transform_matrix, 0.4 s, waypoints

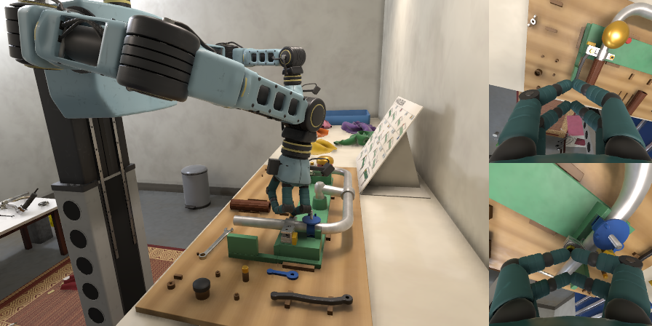R 450 -91 78, -18 -11 -98, 51 -86 0, 0, tips 19 -8 109, 19 9 109, -19 7 108, -19 -7 108. L 404 367 205, 0 0 -100, 25 -97 0, 0, tips 19 9 129, 19 -5 127, -19 -6 128, -19 8 128. Base. Camera 564 -675 364, -30 92 -26, 95 30 -6
right matrix: 0.838 0.514 -0.182 0.450 0.503 -0.858 -0.108 -0.091 -0.212 -0.001 -0.977 0.078; gripper: 0.000; thumb: 0.019 -0.008 0.109; index: 0.019 0.009 0.109; middle: -0.019 0.007 0.108; ring: -0.019 -0.007 0.108
left matrix: 0.968 0.251 -0.004 0.404 0.251 -0.968 0.003 0.367 -0.003 -0.004 -1.000 0.205; gripper: 0.000; thumb: 0.019 0.009 0.129; index: 0.019 -0.005 0.127; middle: -0.019 -0.006 0.128; ring: -0.019 0.008 0.128
base: 0.000 0.000 0.000

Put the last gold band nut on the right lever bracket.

right matrix: 0.838 0.515 -0.182 0.451 0.503 -0.857 -0.109 -0.090 -0.212 -0.001 -0.977 0.078; thumb: 0.019 -0.005 0.108; index: 0.019 0.005 0.106; middle: -0.019 0.005 0.107; ring: -0.019 -0.004 0.107
left matrix: 0.968 0.251 -0.004 0.404 0.251 -0.968 0.002 0.367 -0.003 -0.003 -1.000 0.205; gripper: 0.004; thumb: 0.019 0.012 0.130; index: 0.019 -0.009 0.129; middle: -0.019 -0.009 0.129; ring: -0.019 0.011 0.129
